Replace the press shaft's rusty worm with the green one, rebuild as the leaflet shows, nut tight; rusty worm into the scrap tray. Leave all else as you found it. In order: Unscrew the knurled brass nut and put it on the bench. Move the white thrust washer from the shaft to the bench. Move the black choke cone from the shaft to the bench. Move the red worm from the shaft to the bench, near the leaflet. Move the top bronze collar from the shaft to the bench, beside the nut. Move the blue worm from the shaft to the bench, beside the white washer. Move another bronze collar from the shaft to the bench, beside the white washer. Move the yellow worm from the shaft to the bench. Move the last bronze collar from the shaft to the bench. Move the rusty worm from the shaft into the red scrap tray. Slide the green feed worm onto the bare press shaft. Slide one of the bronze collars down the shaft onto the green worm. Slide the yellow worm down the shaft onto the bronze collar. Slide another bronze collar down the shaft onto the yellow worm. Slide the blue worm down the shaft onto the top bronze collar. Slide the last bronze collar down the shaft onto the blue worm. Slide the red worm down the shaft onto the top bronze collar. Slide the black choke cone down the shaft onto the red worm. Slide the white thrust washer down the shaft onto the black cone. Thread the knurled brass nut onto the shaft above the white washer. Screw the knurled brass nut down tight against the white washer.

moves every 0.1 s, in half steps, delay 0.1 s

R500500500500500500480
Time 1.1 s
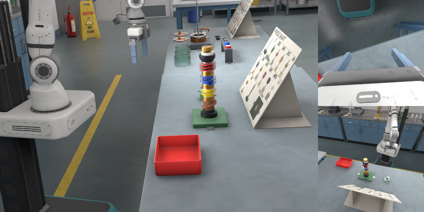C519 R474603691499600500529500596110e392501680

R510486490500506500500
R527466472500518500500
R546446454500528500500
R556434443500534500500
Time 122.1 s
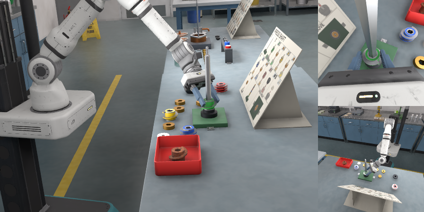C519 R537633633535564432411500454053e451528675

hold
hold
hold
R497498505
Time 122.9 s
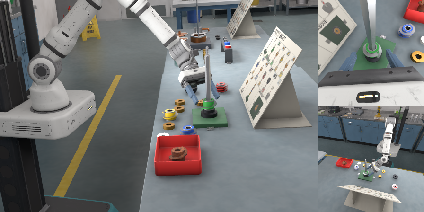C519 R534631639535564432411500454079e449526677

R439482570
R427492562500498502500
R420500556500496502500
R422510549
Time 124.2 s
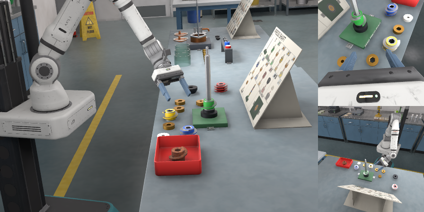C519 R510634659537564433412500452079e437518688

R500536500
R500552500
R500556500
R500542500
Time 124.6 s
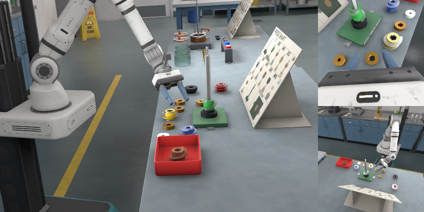C519 R510640659537564433412500452060e442522689

R500520500
hold
hold
R500500500500500500469
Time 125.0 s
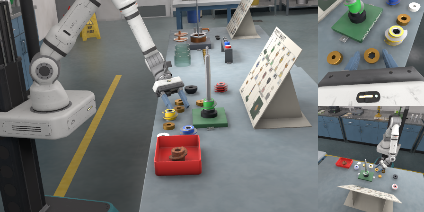C519 R510646659537564433412500452060e446525690

hold
hold
hold
hold
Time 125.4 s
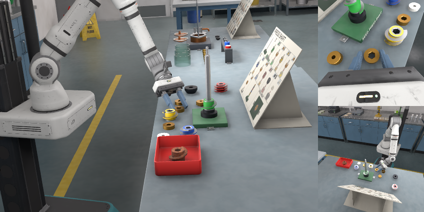C519 R510646659537564433412500452042e446525690

hold
hold
R500482500
R500454500
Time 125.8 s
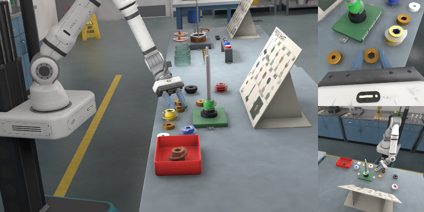C519 R510646659537564433412500452041e446525690

R498422500
R498400500
R500390500
R500386500500500500500
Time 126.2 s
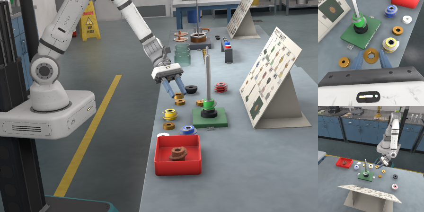C519 R510629659537564433412500452041e436517688

R500386498
R502386498
R507386492
R512388489
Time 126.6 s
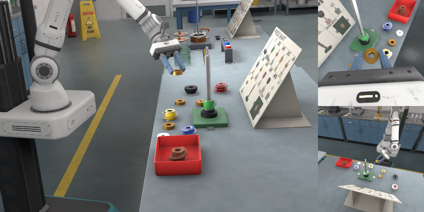C519 R510606659537565433413500452041e420508685

R520392479
R528396468
R544410454
R555426442
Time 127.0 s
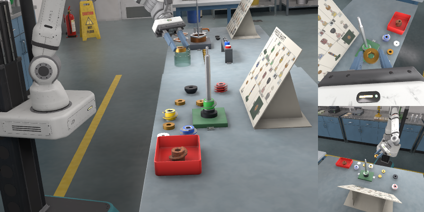C519 R514586655537565433412500452041e410505682

R567450431498498498500
R574470423
R570488426
R562502436
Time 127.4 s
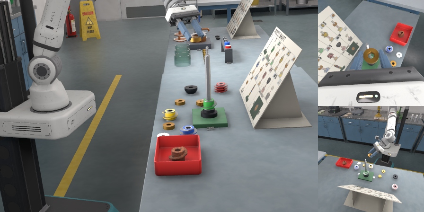C519 R527575642537565433413500451041e417507679

R542506457
R518504480
R504500497
hold
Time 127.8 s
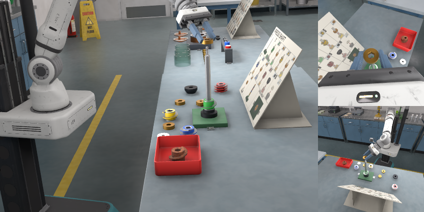C519 R536576632537564433413500451041e425511676

hold
R500510500
R498526500
R498544500
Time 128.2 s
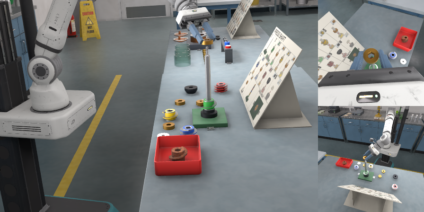C519 R536577632538564433413500451041e425511676

R498556500
R500566500
R500574500
R500586500
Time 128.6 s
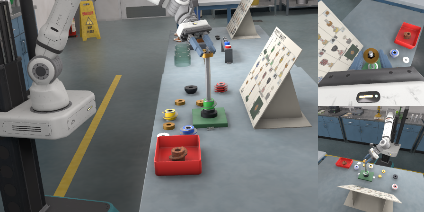C519 R536589632538564433413500451041e428512676

R498598500
R498606502
R500608502
R500598502
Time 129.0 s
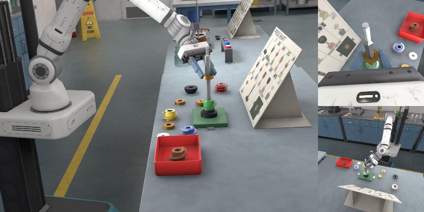C519 R536610632538564433413500451041e436517675

R498578500
R498556500502498500500
R498538500
R498524500
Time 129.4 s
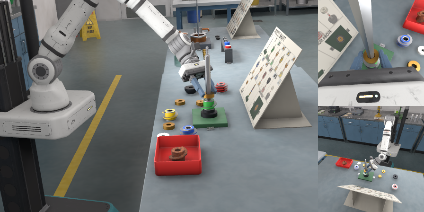C519 R536625632538564434413500451041e445523674

hold
R500502502
hold
R500500500
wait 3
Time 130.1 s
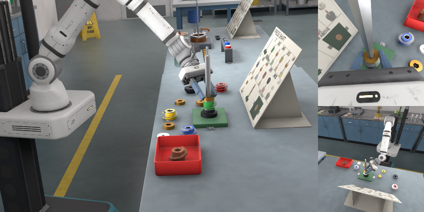C519 R536627632538564434413500450041e446524674

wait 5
R500500500500500500533
hold
hold
hold
hold
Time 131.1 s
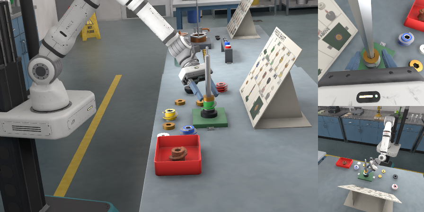C519 R536627632538564434413500450062e446524674

hold
R495496507
R483490528
R467482550
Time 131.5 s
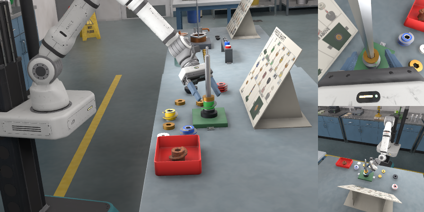C519 R536627632538564434413500450074e446524674

R448478562
R429482552500502502500
R413498522
R402512492
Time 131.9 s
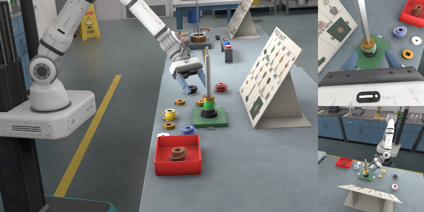C519 R526623643538564433413500451074e438518680

R399522474
R409528474500502500500
R435544483
R463550489
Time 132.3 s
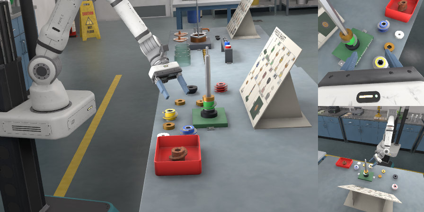C519 R507627640538564433413500451074e430513678

R485534495
hold
hold
hold
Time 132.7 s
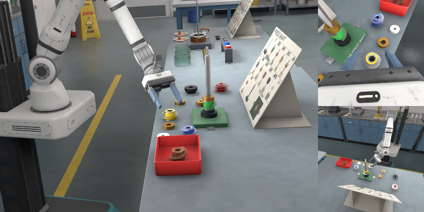C519 R502633638537564433413500451074e433515678

hold
R500520500
R500542500
R502556500
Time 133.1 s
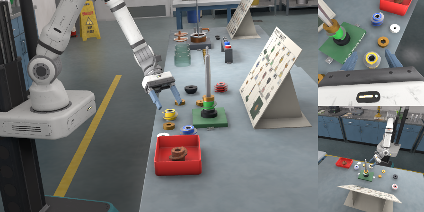C519 R502636638537564433412500452074e434515678

R500550502
R500530502
R500510500
hold
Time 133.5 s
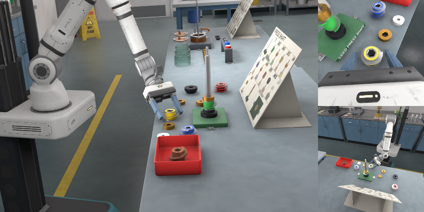C519 R502644639537564433413500452074e442521678

hold
R500500500500500500460
hold
hold
hold
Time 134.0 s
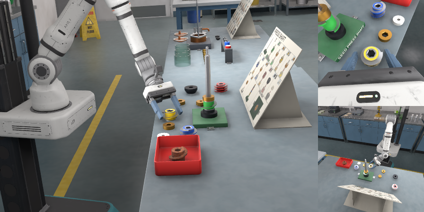C519 R502644638537564433413500452072e442521677

hold
hold
R500496500
R500470500
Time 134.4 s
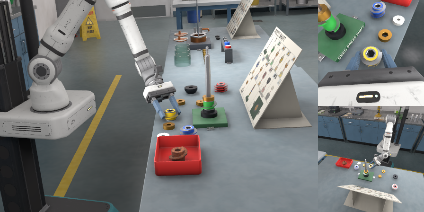C519 R502644638537564433412500452056e442521677

R500438500
R498406500500506500500
R498388500500510500500
R498380500500514500500
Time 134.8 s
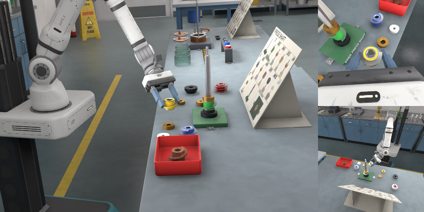C519 R502631638535565432411500454056e433515678

R496380499500516498500
R498382498500516500500
R500382498500516500500
R505380495498518500500
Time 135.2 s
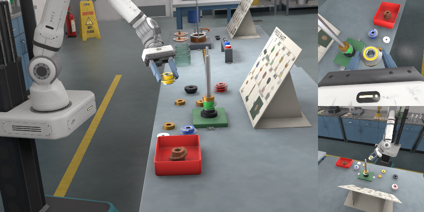C519 R501606638528565429407500463056e416507679

R513382493498520498500
R527388492498522500500
R541394491500526500500
R563410487500528500500
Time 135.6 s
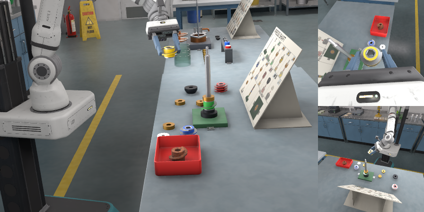C519 R505583637517565426403500477056e409505679

R582430483498530498500
R598458482498530498500
R604480480498530498500
R596500482498524500500
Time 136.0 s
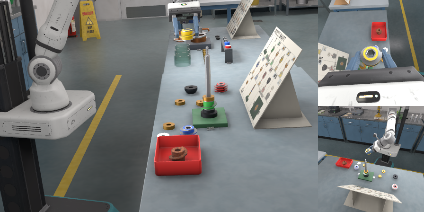C519 R522571634501565424400500499056e426511678

R581508485498518498500
R545506493498510498500
R516498497
hold
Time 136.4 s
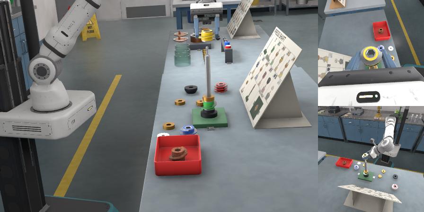C519 R536573632492565424401499511056e447525677

R498496500
R500502500
R500516500
R498532500
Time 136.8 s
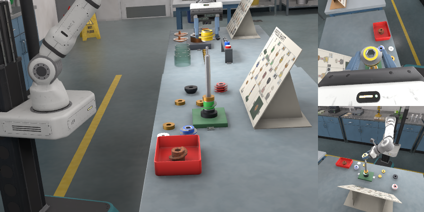C519 R536573632492564424401500510056e447525677

R498546500
R498552502
R498558502
R500566502
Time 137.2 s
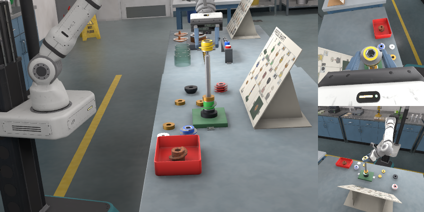C519 R535583632492564424401500510056e448526677

R500582500
R500600500
R502610500
R500608500
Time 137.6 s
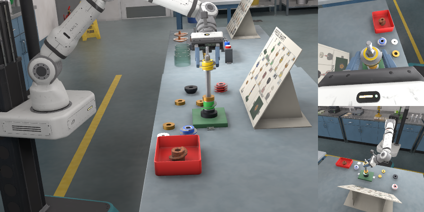C519 R535601632492564424401500510056e452529677

R500592500502500500500
R500572500
R500550500
R502536500
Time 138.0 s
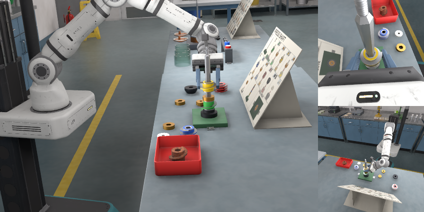C519 R535619632492565424401500511056e457535677

R500518500
hold
R500500500500500500500
hold
R500500500500500500515
hold
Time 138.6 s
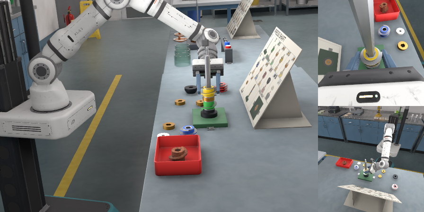C519 R535622632492564424401500511056e459537677

hold
R500500500
R501498504
R504490528
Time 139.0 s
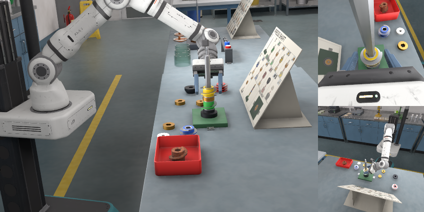C519 R535622632492564424401500511071e459537677

R503480553
R488474572500496500500
R468474570500490500500
R438484544500484500500
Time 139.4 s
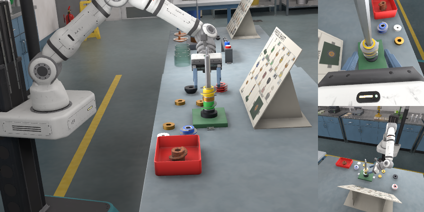C519 R534619643493564424400500509071e458536681

R412496510500480500500
R399504488502478500500
R398508482502476500500
R404512473500472502500
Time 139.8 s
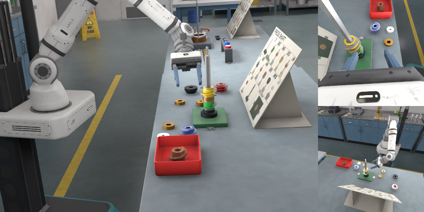C519 R519618645503564423400500496071e444522683

R413516457500470502500
R434522438500468500500
R456528425500466500500
R480534414500464502500
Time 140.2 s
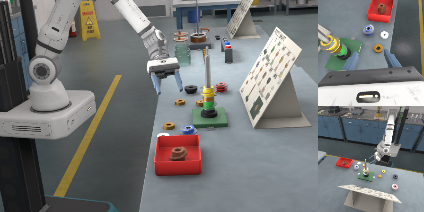C519 R501621634522564427404501472071e429513679

R494540413500468502500
R501550434500476500500
R502554461500486500500
R501536484500494500500
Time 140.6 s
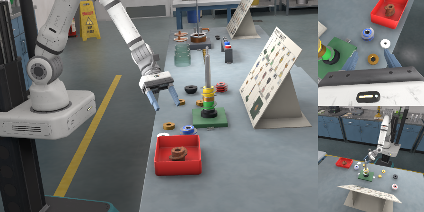C519 R500631619536565433412500453071e429513669

R501514494
hold
hold
hold
hold
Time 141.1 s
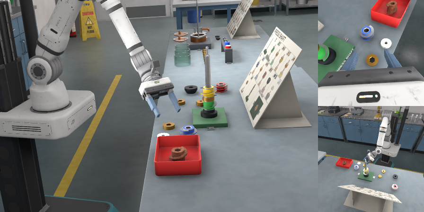C519 R500634618537565433412500452071e432515667

R500522500500500500490
R500544500
R500558500
R500552500
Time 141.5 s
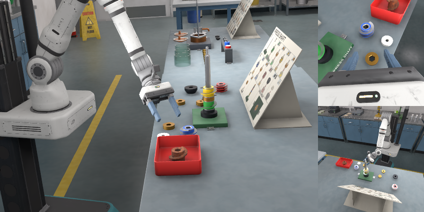C519 R500640618537565433412500452064e436517666

R500534500
hold
R500500500
hold
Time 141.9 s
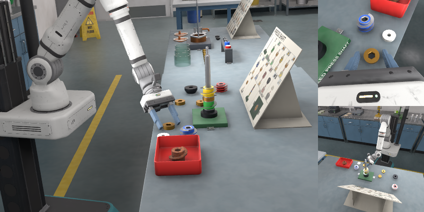C519 R500646618537565433412500452061e442522664

hold
hold
R500500500500500500469
hold
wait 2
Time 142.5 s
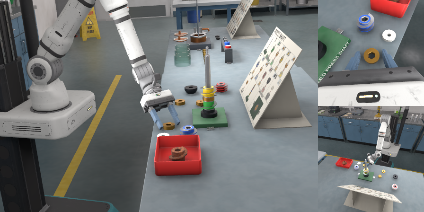C519 R500646618537565433412500452053e442522665

hold
hold
R500494500
R500470500
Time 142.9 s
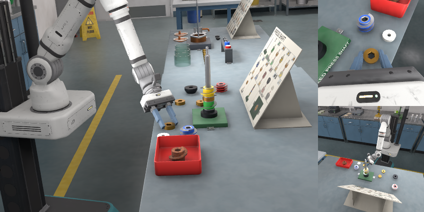C519 R500646618537565433412500452041e442522665

R500438500
R498410500
R498394500
R500386500
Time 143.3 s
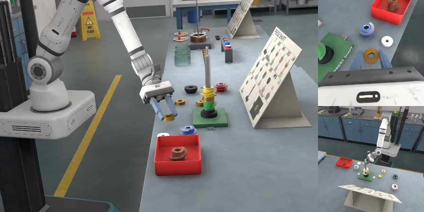C519 R500635618537565433412500452041e433516667

R500384500
R502386500
R504386501
R513386503
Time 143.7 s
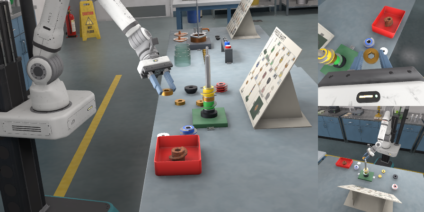C519 R500612618537565433412500452041e414507671

R522388508498498498500
R535394513
R551402518
R571418526
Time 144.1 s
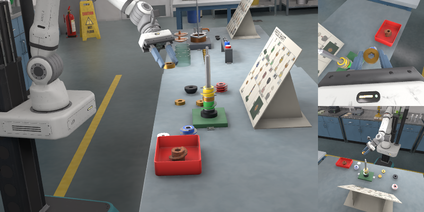C519 R504589619538564433413500451041e403503674

R586436531
R598460537
R602480538
R593498536
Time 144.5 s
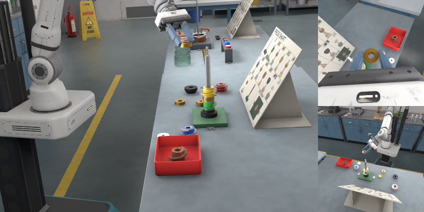C519 R521575626537565433413500451041e411505675

R576504529
R544504517
hold
hold
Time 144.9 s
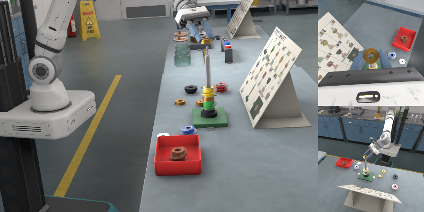C519 R536576632537565433413500451041e425511676

hold
hold
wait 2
R500498498
hold
